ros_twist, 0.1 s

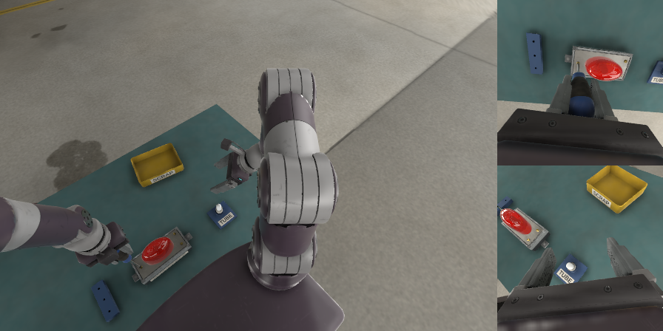R 384 -257 179, 51 52 -68, 72 -69 1, 85. L 357 86 189, 3 -3 -100, -6 -100 3, 30. Base. Camera -5 -49 854, 43 -38 -82, -66 -75 0

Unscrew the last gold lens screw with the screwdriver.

right_twist: {linear: {x: 0.000, y: 0.000, z: 0.000}, angular: {x: 0.00, y: 0.00, z: 0.00}}
right_gripper: {position: 0.085}
left_twist: {linear: {x: -0.001, y: 0.005, z: -0.003}, angular: {x: -0.01, y: 0.02, z: 2.12}}
left_gripper: {position: 0.021}
cmd_vel: {linear: {x: 0.000, y: 0.000}, angular: {z: 0.00}}
